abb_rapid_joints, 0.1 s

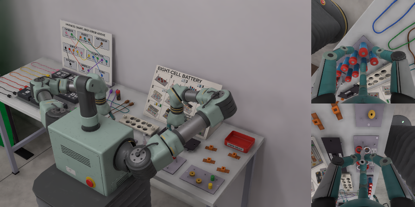R joints 112 26 -114 111 -99 84 84, 447 -94 163, 0 0 -100, -87 50 0, 10, tips 0 -15 146, 10 6 146, -10 6 145. L joints 79 67 -85 124 -131 107 98, 391 327 88, 0 0 -100, 25 97 0, 51, tips 0 33 147, 29 -17 147, -29 -17 147. Torso joints 343. Base. Camera -717 -860 1263, 67 51 -55, 59 -81 -3
T_ROB_R: MoveAbsJ [112.3,25.6,-113.7,110.6,-99.3,83.7,83.9], vmax, fine, tool0;
T_ROB_R: g_MoveTo 9.8;
T_ROB_R: Set_thumb [0.0,-14.9,146.2];
T_ROB_R: Set_index [10.2,5.6,146.0];
T_ROB_R: Set_middle [-10.5,6.4,145.5];
T_ROB_L: MoveAbsJ [79.3,66.8,-85.0,123.5,-130.6,107.2,97.8], vmax, fine, tool0;
T_ROB_L: g_MoveTo 50.5;
T_ROB_L: Set_thumb [0.0,33.5,146.6];
T_ROB_L: Set_index [28.7,-16.7,146.7];
T_ROB_L: Set_middle [-28.7,-16.6,146.7];
Set_torso [343.0];
Set_base [0.0,0.0,0.0];

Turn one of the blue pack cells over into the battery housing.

T_ROB_R: MoveAbsJ [112.3,25.8,-113.8,110.6,-99.3,83.7,83.7], vmax, fine, tool0;
T_ROB_R: g_MoveTo 0.0;
T_ROB_R: Set_thumb [0.0,-6.0,141.7];
T_ROB_R: Set_index [-0.2,-2.0,139.9];
T_ROB_R: Set_middle [-0.4,0.4,140.5];
T_ROB_L: g_MoveTo 50.8;
T_ROB_L: Set_thumb [0.0,33.7,146.6];
T_ROB_L: Set_index [29.5,-16.9,146.3];
T_ROB_L: Set_middle [-28.6,-16.8,146.3];
